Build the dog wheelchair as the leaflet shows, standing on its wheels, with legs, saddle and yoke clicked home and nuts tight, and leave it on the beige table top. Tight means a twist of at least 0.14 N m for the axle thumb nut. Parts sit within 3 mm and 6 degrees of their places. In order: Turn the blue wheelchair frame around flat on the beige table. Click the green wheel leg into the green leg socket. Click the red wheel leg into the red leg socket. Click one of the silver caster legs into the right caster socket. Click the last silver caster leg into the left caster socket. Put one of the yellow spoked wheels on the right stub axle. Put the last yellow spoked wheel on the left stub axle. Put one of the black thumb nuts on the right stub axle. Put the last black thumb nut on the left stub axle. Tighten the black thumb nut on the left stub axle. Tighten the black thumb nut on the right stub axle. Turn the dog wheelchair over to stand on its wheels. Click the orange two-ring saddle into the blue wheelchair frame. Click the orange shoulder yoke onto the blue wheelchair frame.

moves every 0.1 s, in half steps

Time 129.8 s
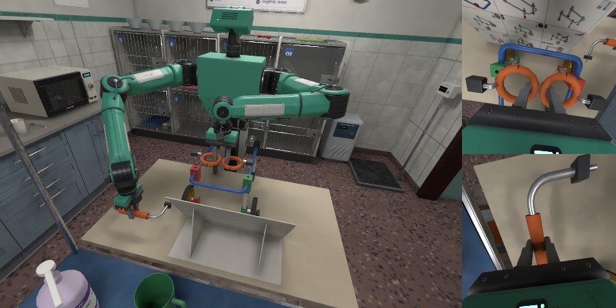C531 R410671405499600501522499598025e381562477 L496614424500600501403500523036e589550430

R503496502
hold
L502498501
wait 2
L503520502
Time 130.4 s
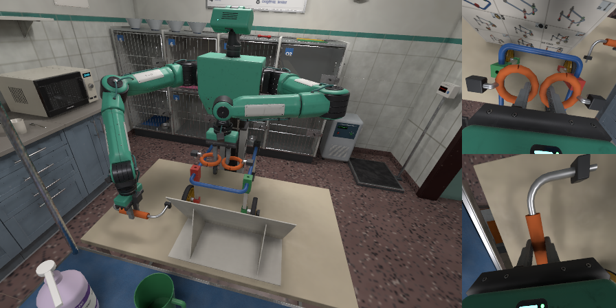C531 R410671405499600501522499598025e381562476 L496614424500600501403500523036e589550430

L503540502501500498500
L502542501
L500532503
L500516503
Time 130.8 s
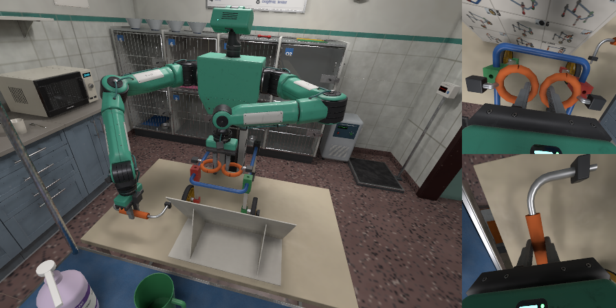C531 R410671405499600501522499598025e381562476 L496622424501600502403501523036e588554429

hold
hold
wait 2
L502500501
L503502502e496500499
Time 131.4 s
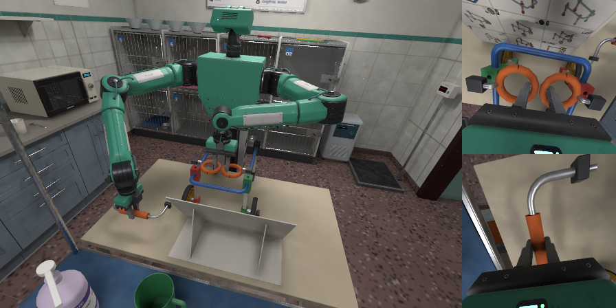C531 R410671405499600501522499598025e381562477 L496623424501600501403501523036e588554429

L502504504e496498499
L500504503
L500506503
L502506501
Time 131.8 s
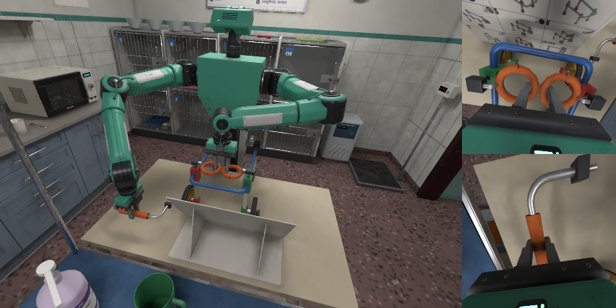C531 R410671405499600501522499598025e381562477 L496624424501600501403501523036e588554429

L503510502
L500510503
L500510503
L502508501
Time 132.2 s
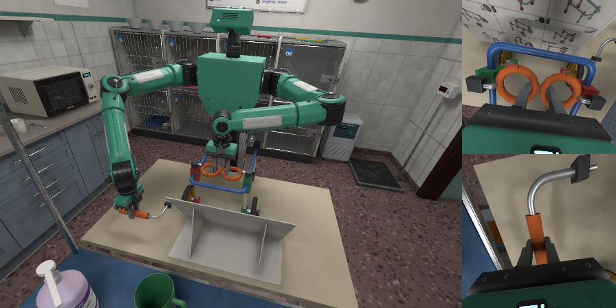C531 R410671405499600501522499598025e381562477 L496627424501600502403501523036e588556429

L502508501
L500508503
L500508503
L502508501
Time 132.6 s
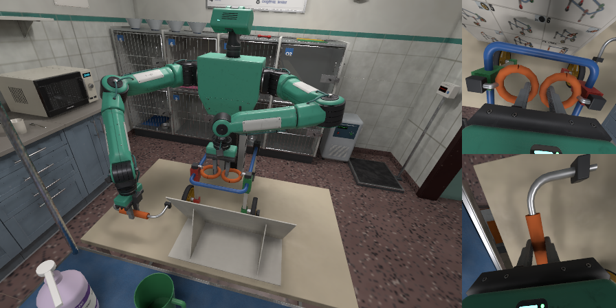C531 R410671405499600501522499598025e381562477 L496629424501600501403500523036e588557429

L502510501
hold
hold
L502504501500500500500
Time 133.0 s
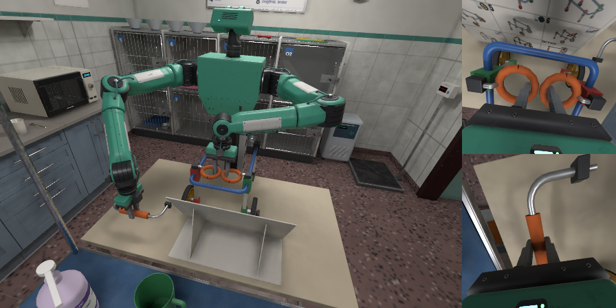C531 R410671405499600501522499598025e381562476 L496629424500600501403500523036e588557429

L502500501500500500519
L502498501
hold
hold
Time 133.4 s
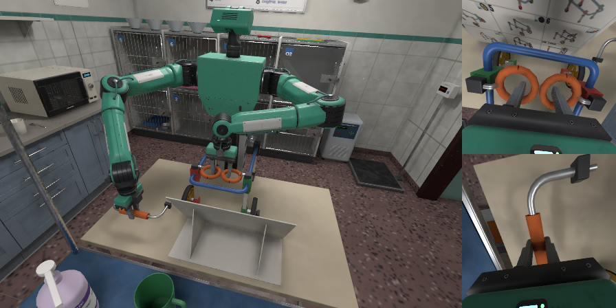C531 R410671405499600501522499598025e381562477 L496629424500600501403500523055e588557429

R505494506498498499500 L502494504
R523476527503490492500 L502474504
R540454547509480484500 L502452501
R543440557510474480500 L500440503500502500500
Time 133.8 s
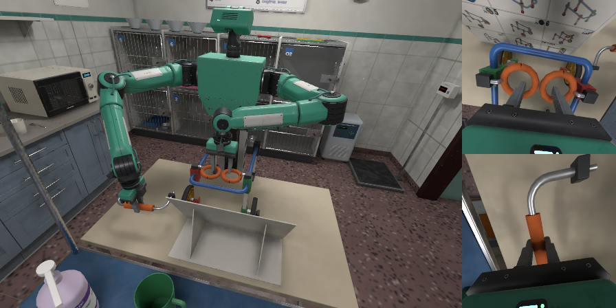C531 R416665411506600505512494599025e378559479 L496622423500600501403500523055e588555429

R540434560508472476500 L508440506500504503500
R536432559507472473500 L532440514501512508500
R534434555506472472500 L560446520503518512500
R533436552506472472500 L583462526502522514500e603492539
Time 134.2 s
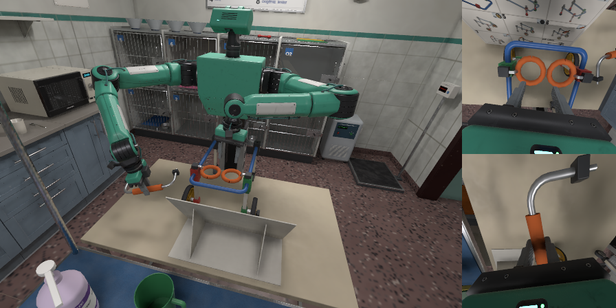C531 R423651423523596513489490599025e369555488 L505610426494600503406493532055e599550433

R532436551506474472500 L595482533501522516500
R531438548504474471500 L597492537501524516500
R533440547501474471500 L596494539502524517500
R531442545500474470500 L593490539501526518500
